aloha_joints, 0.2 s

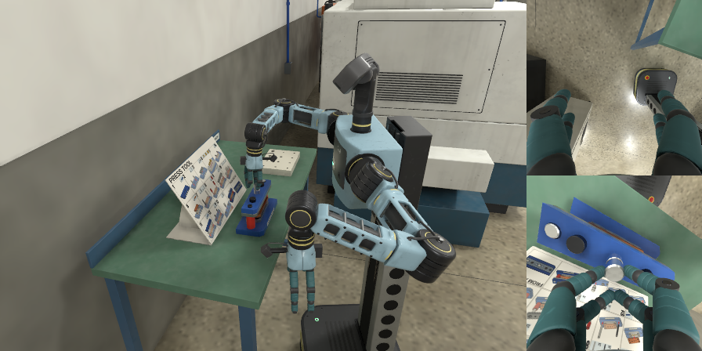R joints 93 46 -89 118 -91 89 149, 426 -127 1024, 9 2 -100, -22 98 0, 20, tips 18 -18 131, 19 19 131, -19 6 127, -19 -6 127. L joints 120 109 -98 119 -89 113 -79, 299 481 1081, 0 0 -100, 0 -100 0, 112, tips 19 66 131, 19 -66 131, -19 -66 131, -19 66 131. Torso joints 732. Base. Camera 379 1137 1738, 0 -88 -47, -100 1 -3
[2.101, 1.910, -1.714, 2.077, -1.548, 1.967, -1.387, 1.00, 0.019, 0.066, 0.131, 0.019, -0.066, 0.131, -0.019, -0.066, 0.131, -0.019, 0.066, 0.131, 1.622, 0.798, -1.549, 2.051, -1.595, 1.555, 2.605, 0.18, 0.018, -0.018, 0.131, 0.019, 0.019, 0.131, -0.019, 0.006, 0.127, -0.019, -0.006, 0.127, 0.732, 0.000, 0.000, 0.000]

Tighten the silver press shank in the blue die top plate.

[2.101, 1.911, -1.714, 2.077, -1.548, 1.968, -1.387, 1.00, 0.019, 0.066, 0.131, 0.019, -0.066, 0.131, -0.019, -0.066, 0.131, -0.019, 0.066, 0.131, 1.643, 0.791, -1.573, 2.047, -1.594, 1.564, 2.842, 0.05, 0.019, -0.008, 0.127, 0.019, 0.004, 0.125, -0.019, 0.004, 0.126, -0.019, -0.004, 0.126, 0.732, 0.000, 0.000, 0.000]
